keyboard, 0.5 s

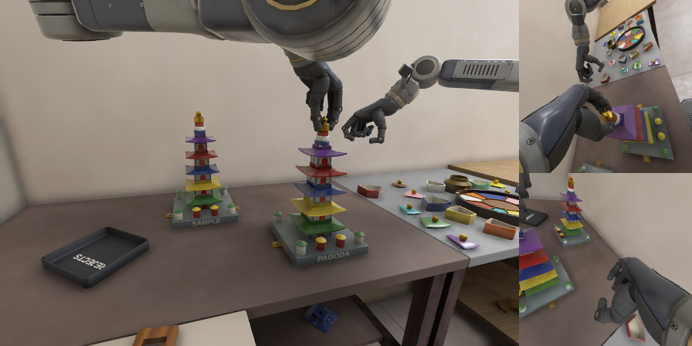R 289 123 698, -21 94 -27, -78 0 62, 24, tips 16 20 106, 17 74 107, 6 44 74, -10 41 66, -22 39 59. L 137 53 541, 0 100 1, -75 0 -66, 18, tips 15 -30 124, 23 -64 126, 6 -63 125, -10 -40 63, -21 -39 57. Camera 334, 0 29 96, 100 -1 0

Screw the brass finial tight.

L> f1 e51 x15 thumb -1 0 0 index 0 1 0 ring 0 0 -2 little 0 -1 -4
